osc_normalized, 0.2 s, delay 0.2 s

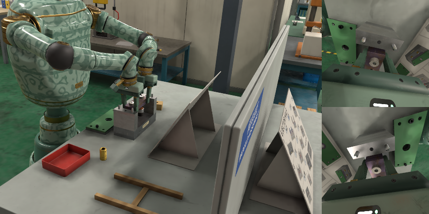R 460 -63 121, 0 14 -99, -100 1 0, 44. L 462 46 120, -1 -14 -99, 100 -2 0, 44. Base. Camera 1040 -1167 687, -34 85 -41, 92 39 5

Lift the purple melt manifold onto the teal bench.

[-0.138, -0.016, 0.122, 0.000, 0.000, 0.000, 0.57, -0.138, -0.015, 0.103, 0.000, 0.000, 0.000, 0.57, 0.000, 0.000, 0.000]
